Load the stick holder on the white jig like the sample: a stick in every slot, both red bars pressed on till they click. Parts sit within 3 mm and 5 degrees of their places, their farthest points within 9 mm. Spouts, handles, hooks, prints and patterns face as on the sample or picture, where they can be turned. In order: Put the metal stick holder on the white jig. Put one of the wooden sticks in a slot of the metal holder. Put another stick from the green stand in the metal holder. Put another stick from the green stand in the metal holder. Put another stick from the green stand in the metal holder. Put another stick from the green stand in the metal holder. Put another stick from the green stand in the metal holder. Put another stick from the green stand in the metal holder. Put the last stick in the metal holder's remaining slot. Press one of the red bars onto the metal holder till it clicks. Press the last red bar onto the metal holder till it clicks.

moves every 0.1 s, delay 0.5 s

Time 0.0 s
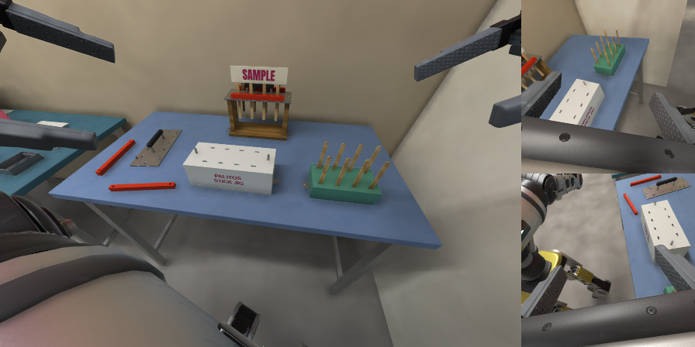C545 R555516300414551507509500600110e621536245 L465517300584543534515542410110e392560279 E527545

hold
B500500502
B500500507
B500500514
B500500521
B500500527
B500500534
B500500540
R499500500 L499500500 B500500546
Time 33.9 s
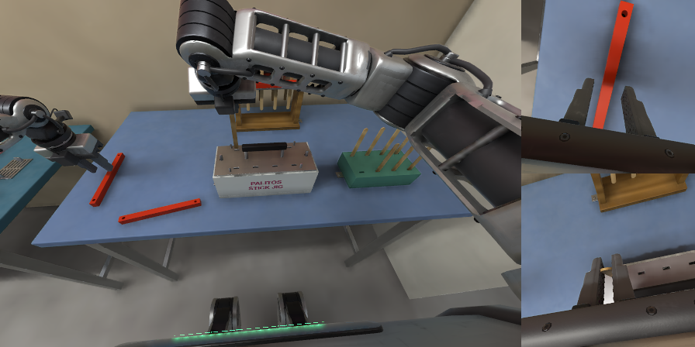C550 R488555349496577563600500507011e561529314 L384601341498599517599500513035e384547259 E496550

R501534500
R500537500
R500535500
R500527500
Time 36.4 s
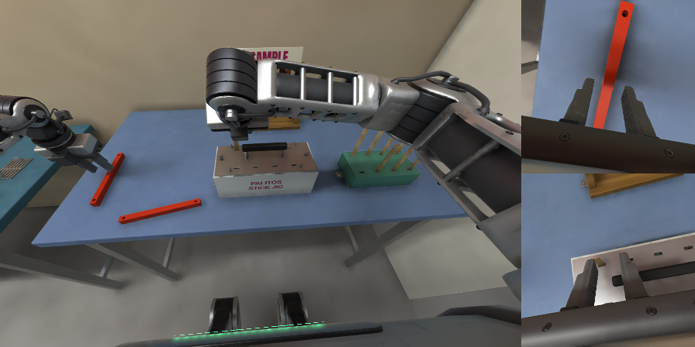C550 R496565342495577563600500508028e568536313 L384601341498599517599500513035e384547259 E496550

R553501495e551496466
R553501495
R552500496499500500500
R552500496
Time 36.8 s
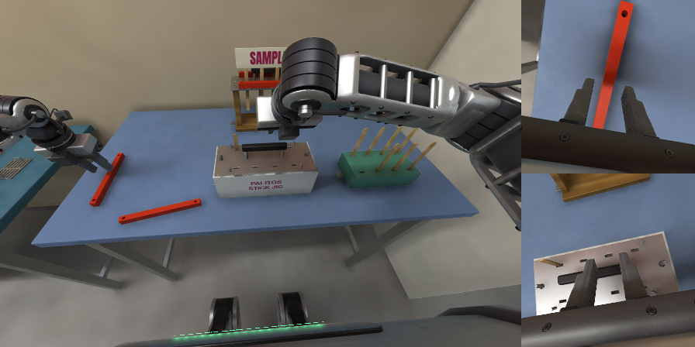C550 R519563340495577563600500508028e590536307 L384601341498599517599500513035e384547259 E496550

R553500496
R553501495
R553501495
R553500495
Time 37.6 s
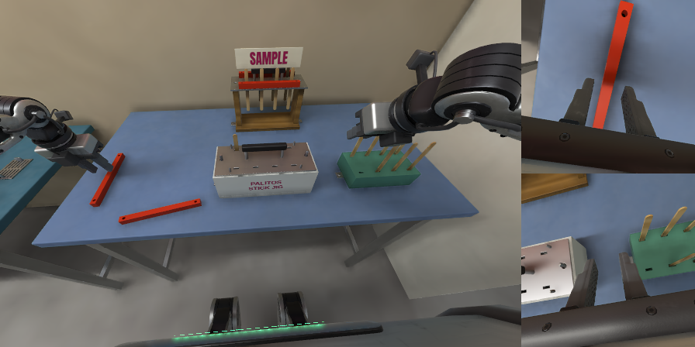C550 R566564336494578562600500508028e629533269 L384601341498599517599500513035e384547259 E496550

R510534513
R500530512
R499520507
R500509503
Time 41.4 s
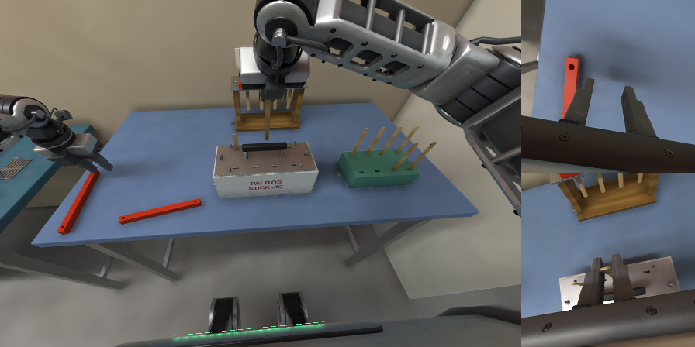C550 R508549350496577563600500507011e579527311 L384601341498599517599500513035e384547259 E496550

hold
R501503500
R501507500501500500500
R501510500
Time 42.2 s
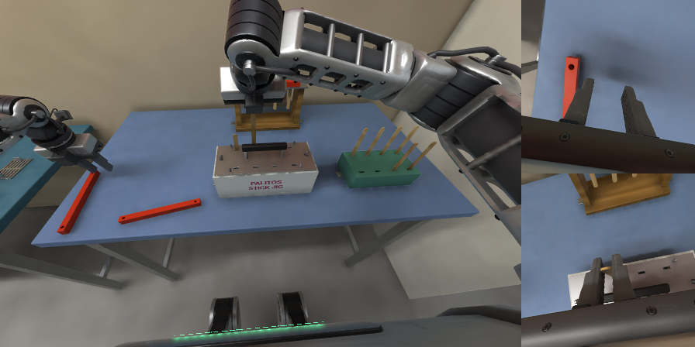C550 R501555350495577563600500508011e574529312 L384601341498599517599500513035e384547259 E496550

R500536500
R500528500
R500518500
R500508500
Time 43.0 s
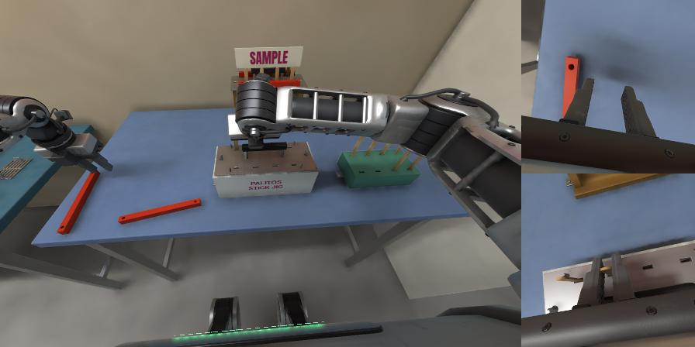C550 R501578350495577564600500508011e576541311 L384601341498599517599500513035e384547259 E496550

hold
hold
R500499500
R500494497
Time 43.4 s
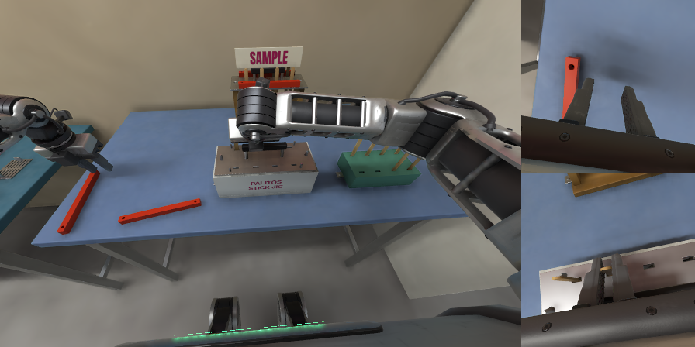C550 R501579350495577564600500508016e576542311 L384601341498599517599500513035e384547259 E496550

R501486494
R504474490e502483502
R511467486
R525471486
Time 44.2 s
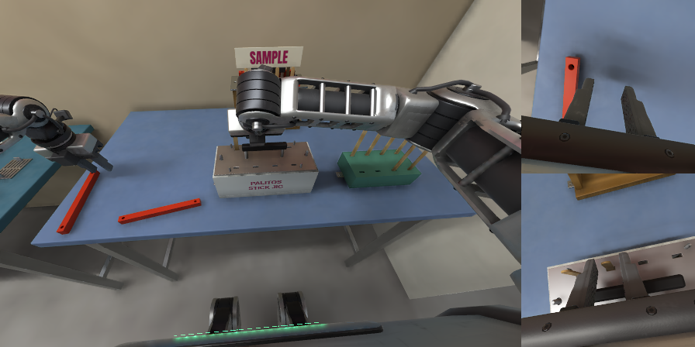C550 R503570346495577564600500508028e577538311 L384601341498599517599500513035e384547259 E496550

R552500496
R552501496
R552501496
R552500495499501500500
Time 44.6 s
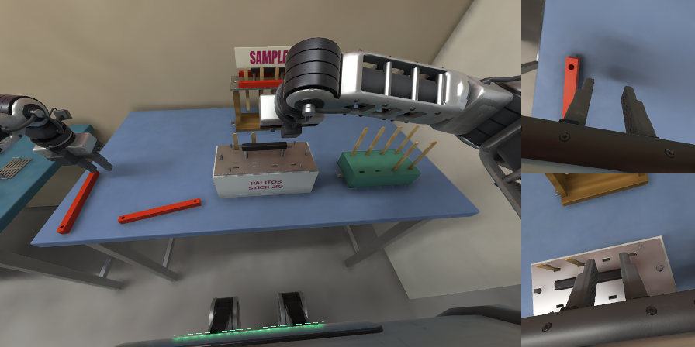C550 R520563342495577564600500508028e592534307 L384600341498599517599500513035e384547259 E496550

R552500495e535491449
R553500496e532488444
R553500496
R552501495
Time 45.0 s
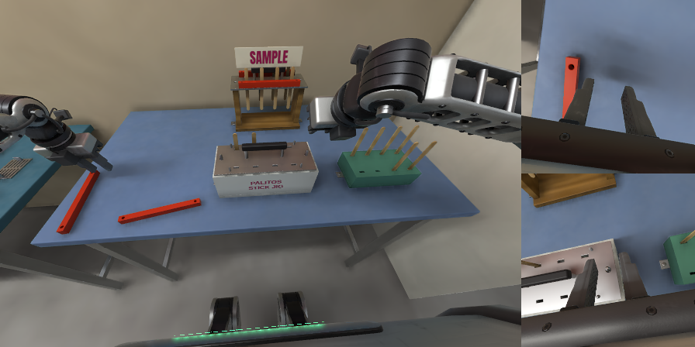C550 R543563340495577563600500508028e613534292 L384600341498599517599500513035e384547259 E496550

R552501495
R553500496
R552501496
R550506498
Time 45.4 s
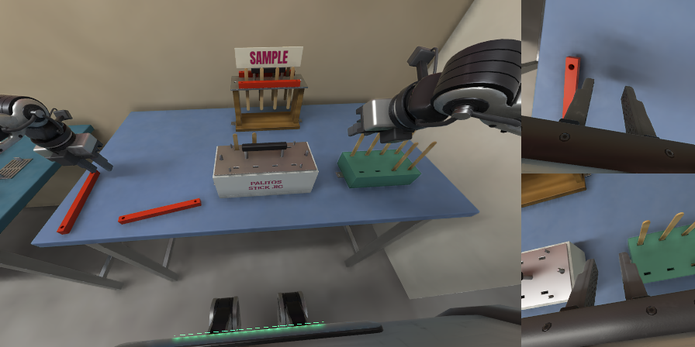C550 R567563338495578563600500507028e629531269 L384601341498599517599500513035e384547259 E496550

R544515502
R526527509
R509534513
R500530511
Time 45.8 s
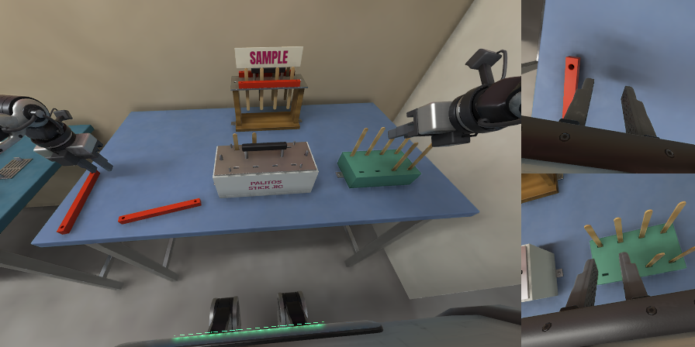C550 R590564336495578563600500507028e635527246 L384601341498599517599500513035e384547259 E496550

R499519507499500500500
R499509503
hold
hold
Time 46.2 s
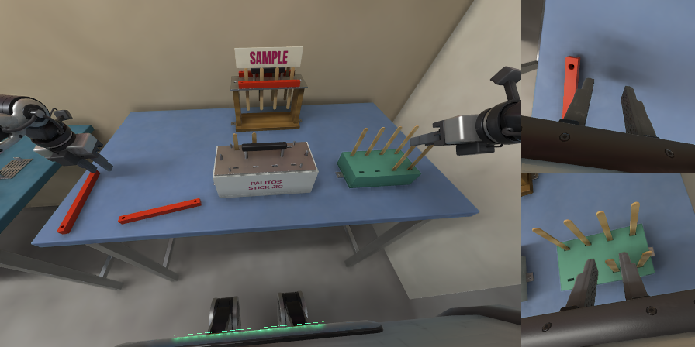C550 R605572338495578563600500507028e635525236 L384601341498599517599500513035e384547259 E496550

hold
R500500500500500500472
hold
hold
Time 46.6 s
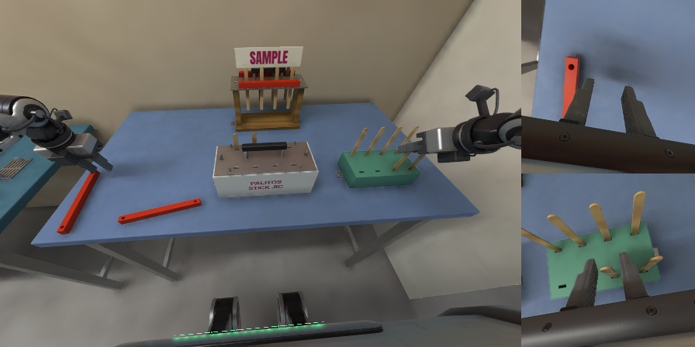C550 R605580340495578562600500507028e636526241 L384601341498599517599500513035e384547259 E496550

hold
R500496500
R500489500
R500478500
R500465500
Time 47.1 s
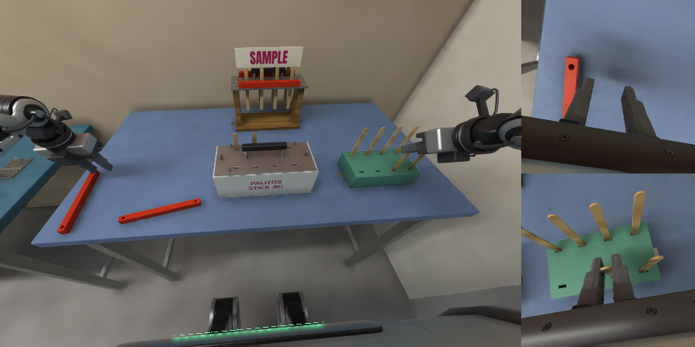C550 R604579340495578562600500507011e636526241 L384601341498599517599500513035e384547259 E496550

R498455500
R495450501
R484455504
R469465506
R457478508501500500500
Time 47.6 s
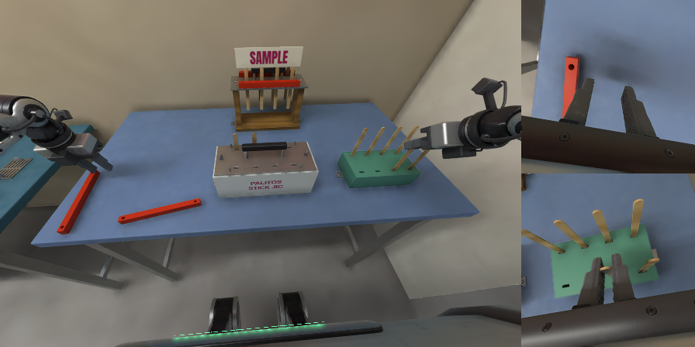C550 R604574340495578562600500507011e636526240 L384601341498599517599500513035e384547259 E496550

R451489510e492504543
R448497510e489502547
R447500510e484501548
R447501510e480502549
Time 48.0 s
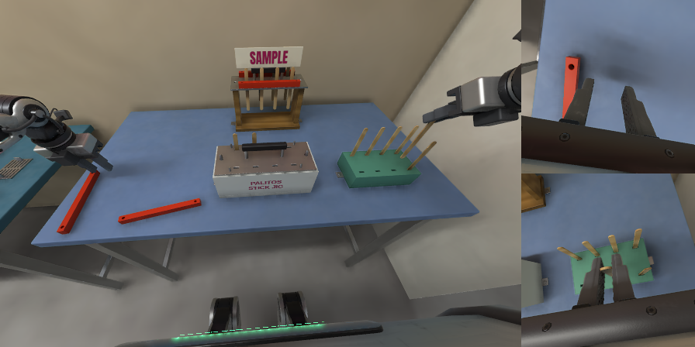C550 R601554341495578562600500507011e635526244 L384601341498599517599500513035e384547259 E496550

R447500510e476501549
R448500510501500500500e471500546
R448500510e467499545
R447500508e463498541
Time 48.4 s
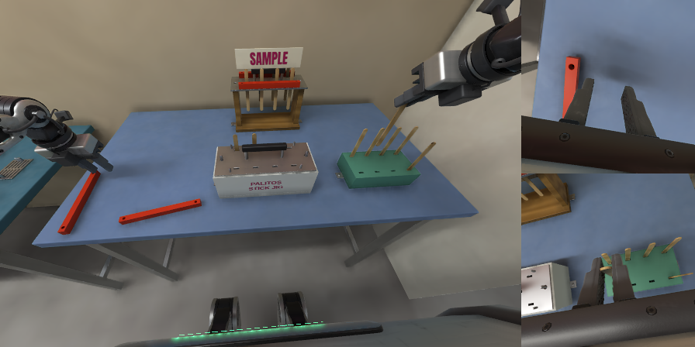C550 R581549345495578563600500507011e632529262 L384601341498599517599500513035e384548259 E496550

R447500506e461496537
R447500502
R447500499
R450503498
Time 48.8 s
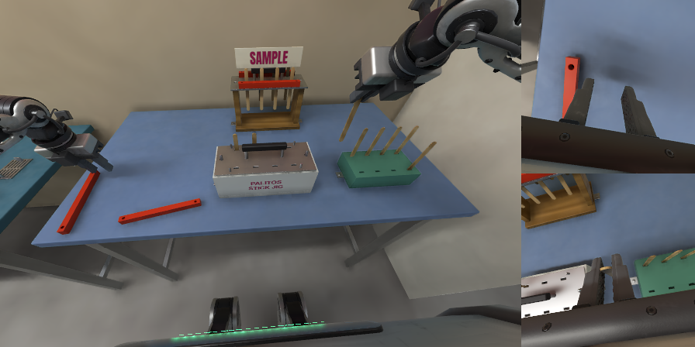C550 R557548349496577563600500507011e621529283 L384601341498599517599500513035e384547259 E496550

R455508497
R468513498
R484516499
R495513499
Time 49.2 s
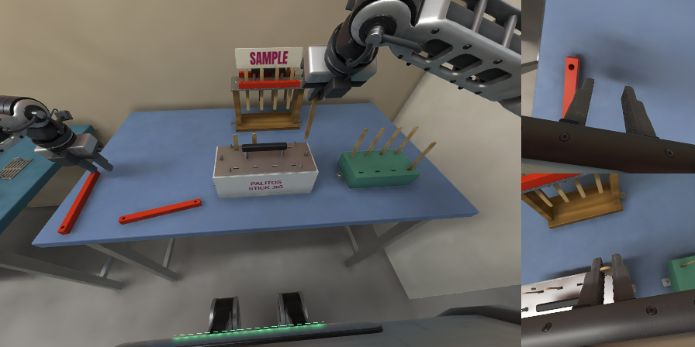C550 R534548352496577563600500507011e603527300 L384601341498599517599500513035e384547259 E496550

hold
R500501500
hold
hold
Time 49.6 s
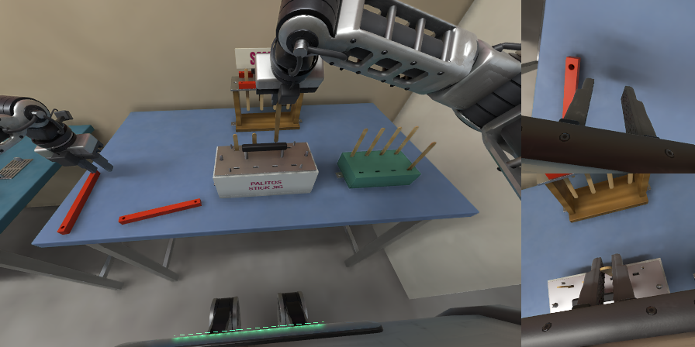C550 R515552351496577563600499507011e587527309 L384601341498599517599500513035e384547259 E496550

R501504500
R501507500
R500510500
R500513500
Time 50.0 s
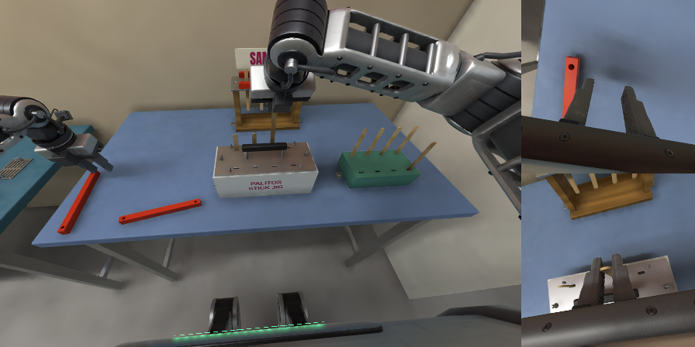C550 R514555351495577563600500507011e586529309 L384601341498599517599500513035e384547259 E496550

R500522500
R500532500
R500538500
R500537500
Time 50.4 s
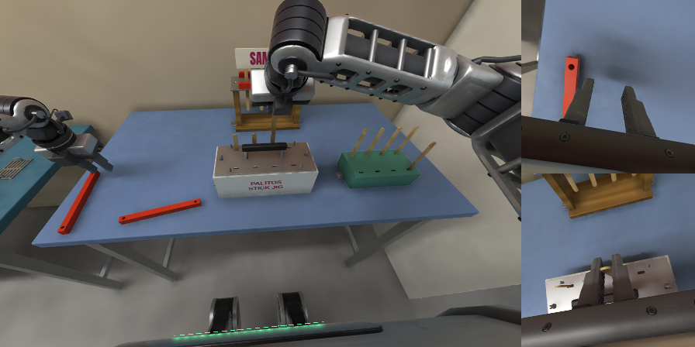C550 R514557351495577563600500507011e587530309 L384601341498599517599500513035e384547259 E496550

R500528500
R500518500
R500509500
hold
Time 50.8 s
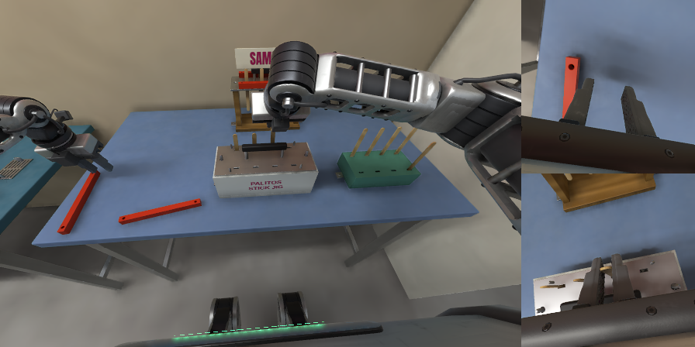C550 R514568351495577563600500507011e587535309 L384601341498599517599500513035e384547259 E496550

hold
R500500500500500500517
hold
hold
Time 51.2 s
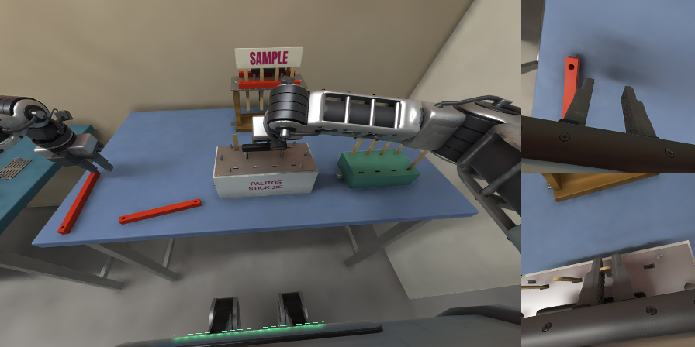C550 R514579351495577563600500507011e588542307 L384601341498599517599500513035e384547259 E496550

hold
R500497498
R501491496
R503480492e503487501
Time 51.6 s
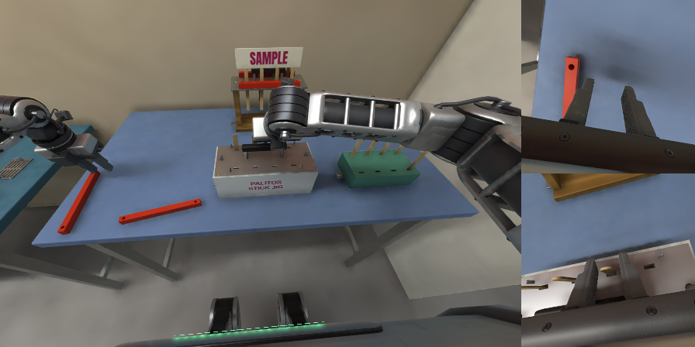C550 R514579351495577564600500507028e588542307 L384601341498599517599500513035e384547259 E496550

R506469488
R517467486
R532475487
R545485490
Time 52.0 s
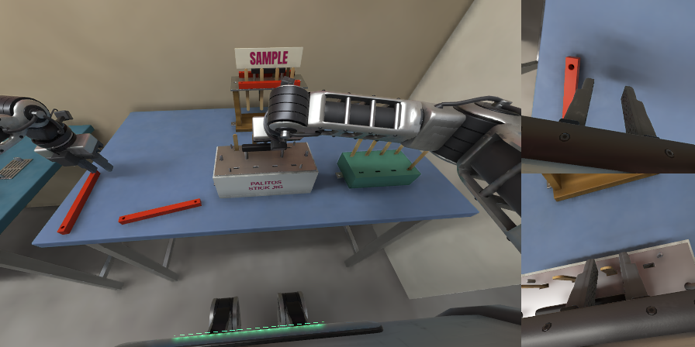C550 R514578350495577563600500507028e588542307 L384601341498599517599500513035e384547259 E496550

R551494494
R552500495
R552501495
R552500496
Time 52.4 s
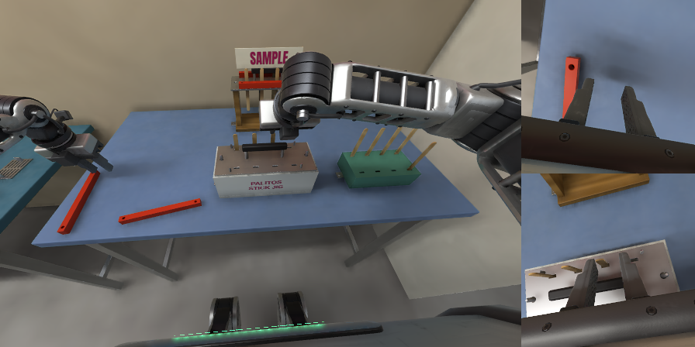C550 R520566345495577564600500507028e592536307 L384601341498599517599500513035e384547259 E496550

R552501496
R552501495
R552500495
R552500495
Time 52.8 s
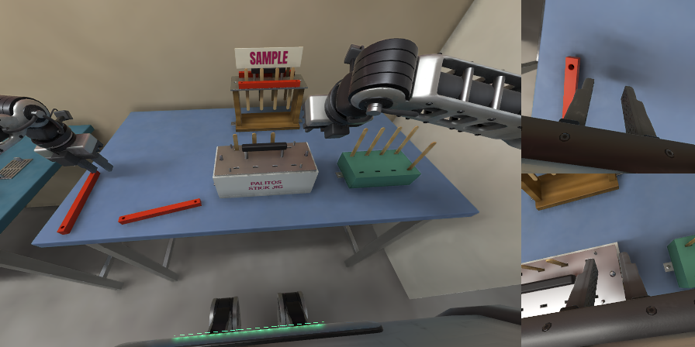C550 R542564342495577564600500507028e611534294 L384601341498599517599500513035e384547259 E496550

R553500496499500500500
R553500496
R553500496
R552501495
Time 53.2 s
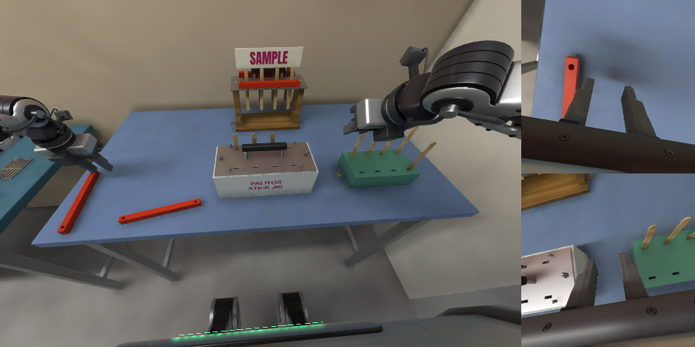C550 R565564340495577564600500508028e628533272 L384601341498599517599500513035e384547259 E496550

R552501495e501495466
R551504497e499499474
R548509500
R535520505
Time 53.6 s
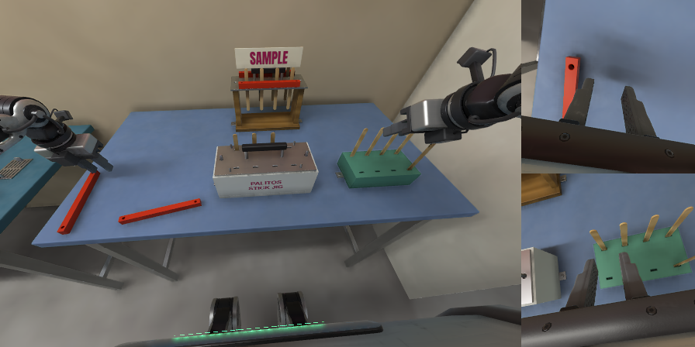C550 R588564338495578563600500508028e635528249 L384601341498599517599500513035e384547259 E496550

R516532511
R504534513
R500525510
R499513505500500499500
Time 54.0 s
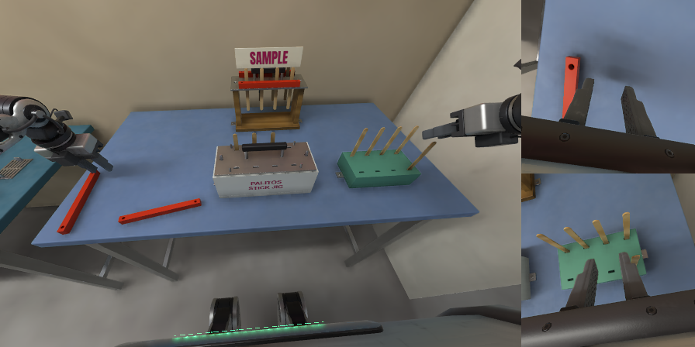C550 R610565336495578563600501508028e635525234 L384601341498599517599500513035e384547259 E496550

R499505501
hold
hold
hold
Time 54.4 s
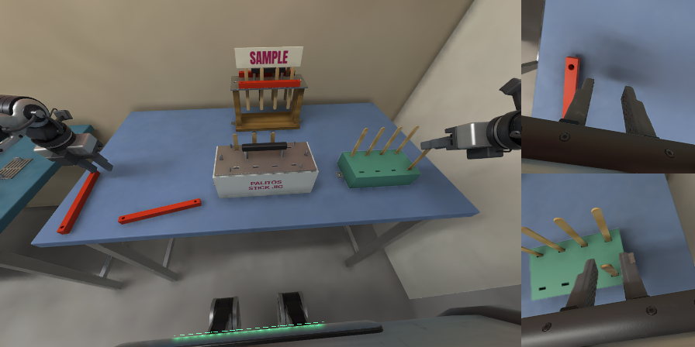C550 R617577341495578563600501508028e636525235 L384601341498599517599500513035e384547259 E496550

R500500500500500500472
hold
hold
hold
R500496500
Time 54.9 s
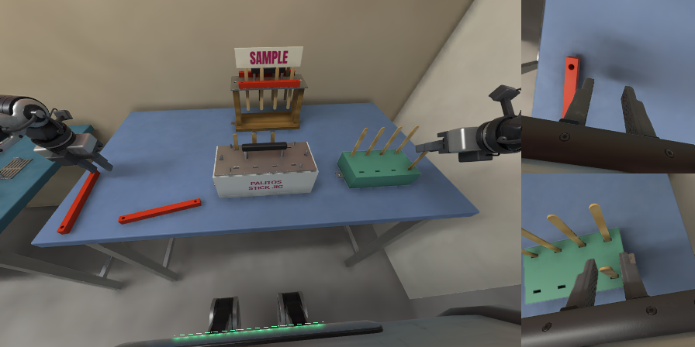C550 R617580341495578563600500508028e636526237 L384601341498599517599500513035e384547259 E496550

R500489500
R500478500
R500465500
R498456500
R495450501
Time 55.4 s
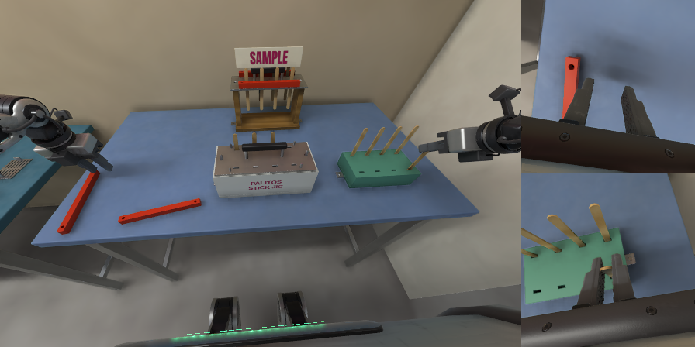C550 R617580341495578563600500508011e636526237 L384601341498599517599500513035e384547259 E496550

R484454503
R469464505
R457478507
R451490508
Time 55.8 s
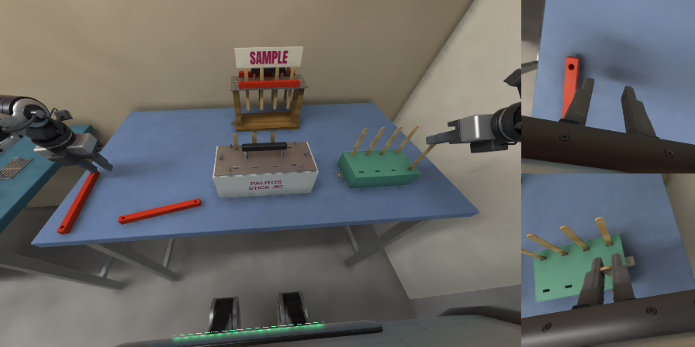C550 R617570341495578563600500508011e636525236 L384601341498599517599500513035e384547259 E496550

R448497508
R447500508501500501500e492503539
R447500508e489501540 Le500499500
R447500508e484501543
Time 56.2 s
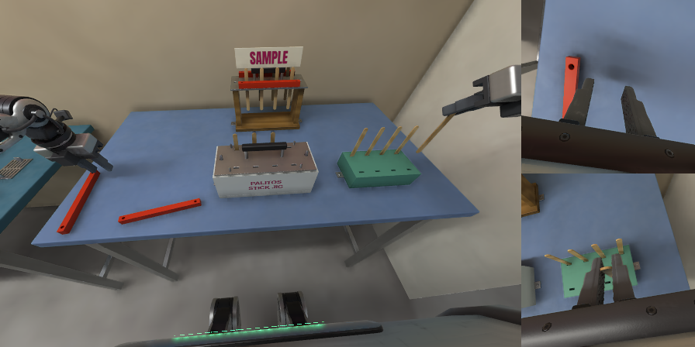C550 R610551343495578563600500508011e636526242 L384601341498599517599500513035e384547259 E496550

R448500508e481502547
R448501508e476501547
R447500507e472500546
R447500507501500500500e468498542
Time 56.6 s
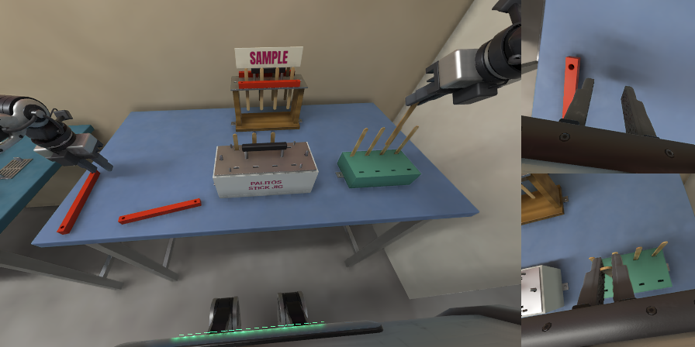C550 R587548346495577563600500507011e633528258 L384601341498599517599500513035e384547259 E496550

R448501507e465498540
R448500506e462496537
R450503503
R455508499
